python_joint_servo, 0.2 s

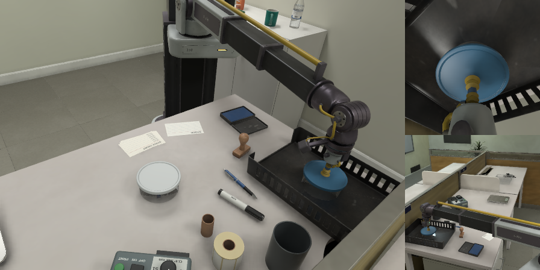R joints -17 87 217 206 0 -87 -86, 914 260 51, 0 0 -100, -97 -23 0, 40. Torso joints 541. Camera 1437 -188 599, -79 15 -60, 14 99 6
arm.servo_j([-0.292, 1.519, 0.217, 0.206, 0.002, -1.518, -1.507])
arm.gripper.move(0.040)
torso.move(0.541)

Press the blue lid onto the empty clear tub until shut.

arm.servo_j([-0.289, 1.548, 0.213, 0.201, 0.002, -1.512, -1.510])
